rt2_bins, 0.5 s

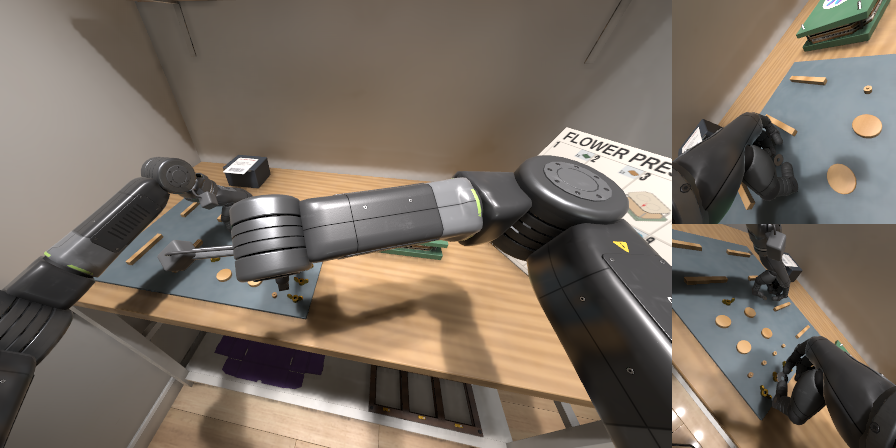R 437 96 90, 2 0 -100, 99 17 2, 5, tips 18 32 106, 18 59 108, 6 45 65, -10 42 58, -22 41 52. L 650 247 27, 2 -2 -100, -76 65 -2, 17, tips 17 -25 106, 17 -70 108, 6 -43 75, -10 -40 66, -21 -39 60. Base. Head 0 30. Camera 182 2 433, 76 0 -65, 0 -100 0

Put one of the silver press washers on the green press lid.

0 128 128 129 128 128 128 255 128 128 128 128 128 128 128 128 128 128 128 128 128 128 128 144 138 130 128 128 128 209 128 128 128 128 128 128 128 128 128 128 128 128 128 128 128 128 128 128 128 128
